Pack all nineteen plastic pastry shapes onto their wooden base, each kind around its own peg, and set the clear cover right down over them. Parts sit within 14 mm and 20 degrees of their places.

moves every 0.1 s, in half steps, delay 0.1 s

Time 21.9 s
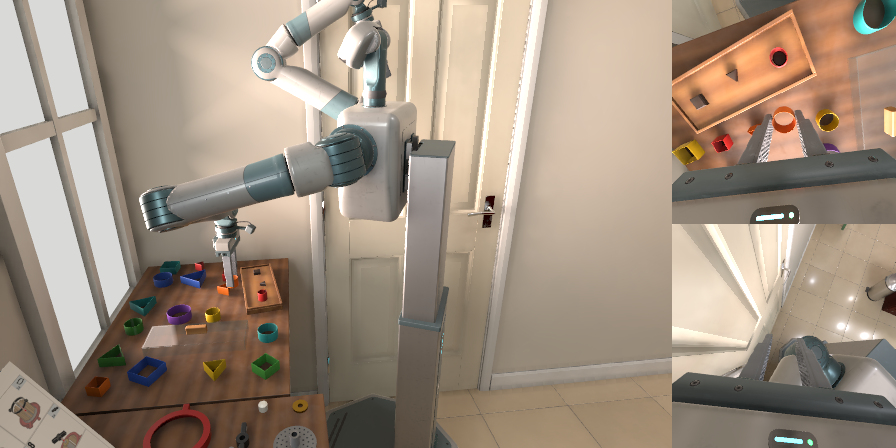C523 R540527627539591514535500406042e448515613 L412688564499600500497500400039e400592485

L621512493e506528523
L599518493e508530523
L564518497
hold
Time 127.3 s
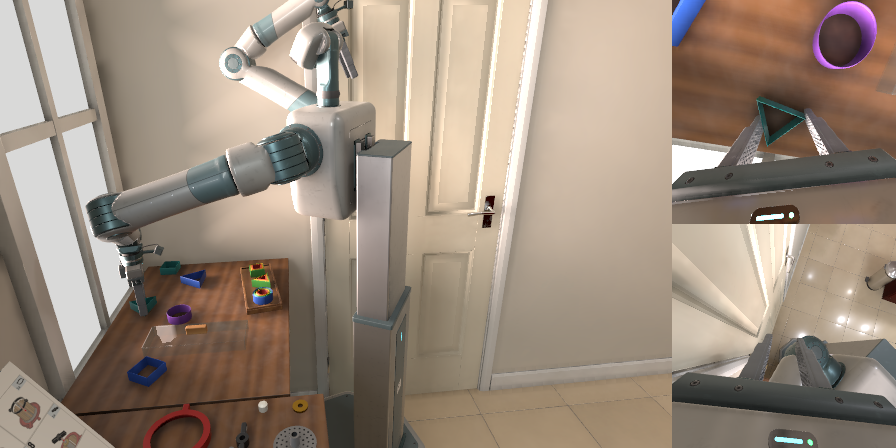C523 R514527631540591512529500404042e420515623 L335706553500600500543500410072e367596485

L506426502
L529406510500496500500
L559412518500492500500
L590438528500488500500
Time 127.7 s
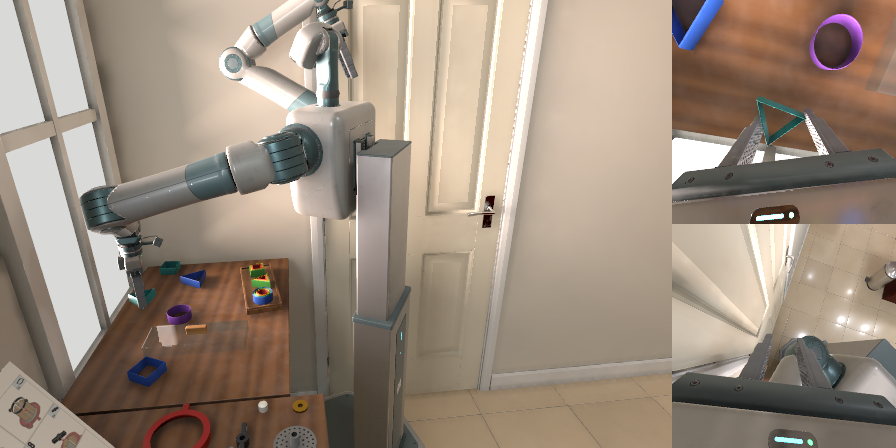C523 R514527631540591512529500404042e420515623 L336696553500600501544501410072e366590483

L608462534500488500500
L620484537498488498500
L622494539498488498500
L624498539500488498500
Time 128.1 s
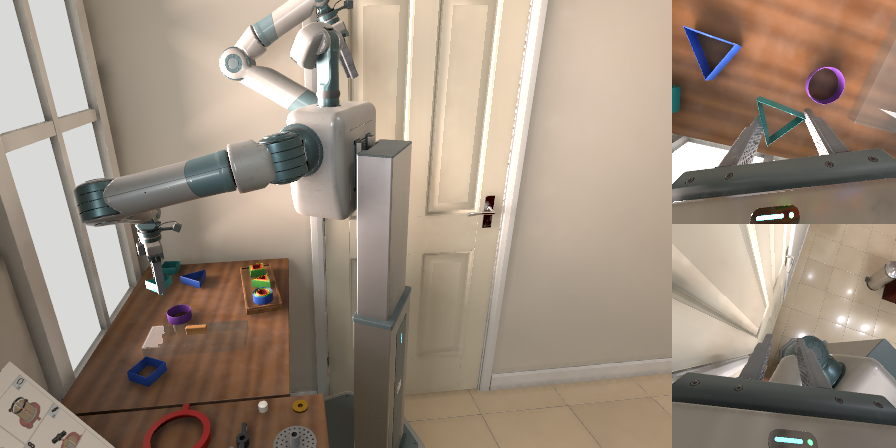C523 R514527631540591512529500404042e420515623 L353688558499600501550501414072e365586481

L624498539500488500500e497514538
L626498539500488500500
L626498539500488500500
L623498541500488498500
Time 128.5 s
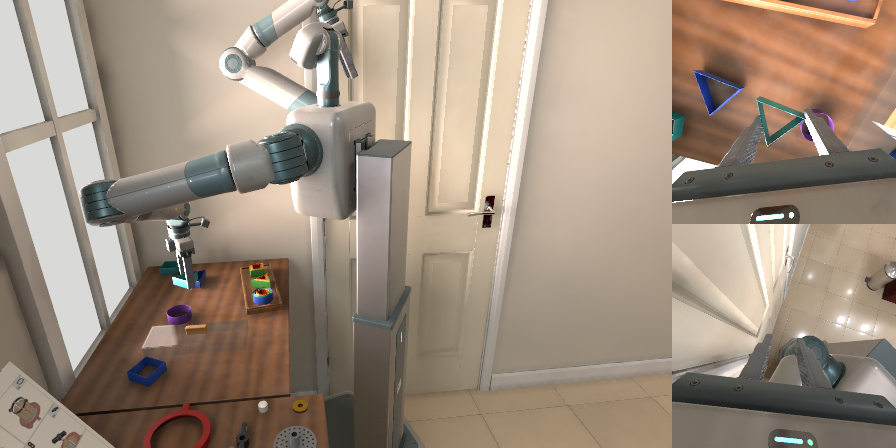C523 R514527631540591512529500404042e420515623 L374688565499600500557501418072e365588487

L623498541500488498500
L622498539500488498500
L624500539500488498500
L624498539500488500500
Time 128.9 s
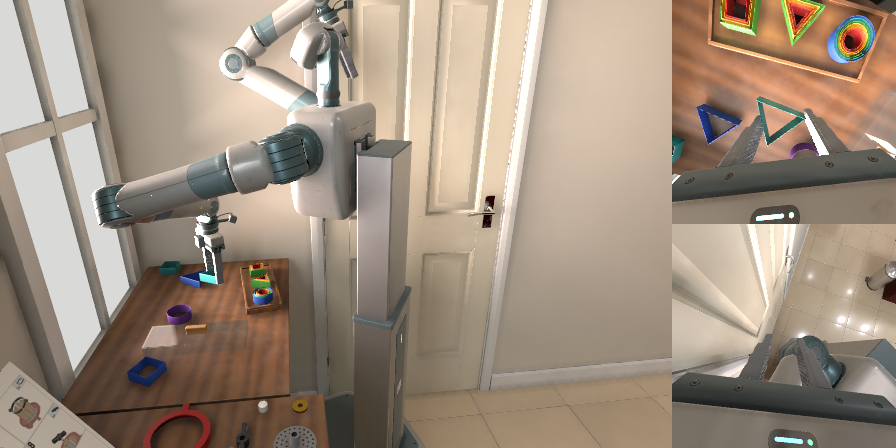C523 R514527631540591512529500404042e420515623 L395688572500600500563501422072e366594497

L624500539500488500500e520542588
L624500539500488500500
L620504537500488498500
L606512532500490498500
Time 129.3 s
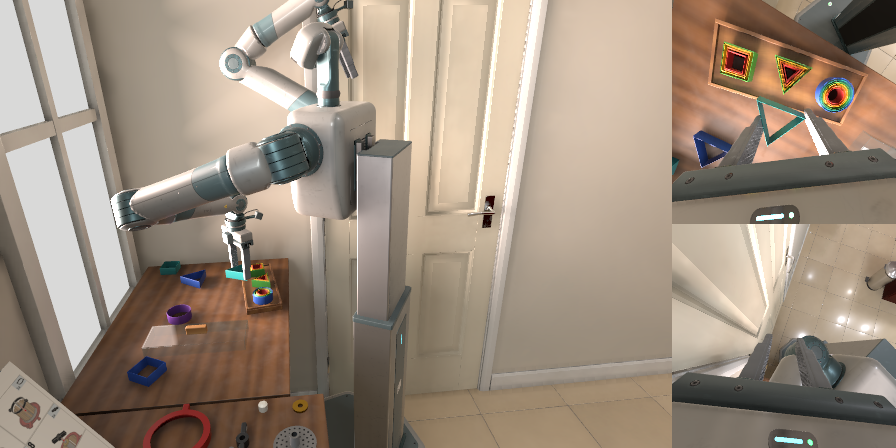C523 R514527631540591512529500404042e420515623 L417688579499600500568501427072e369602512

L586518526500492500500
L555516516
L528508508
hold
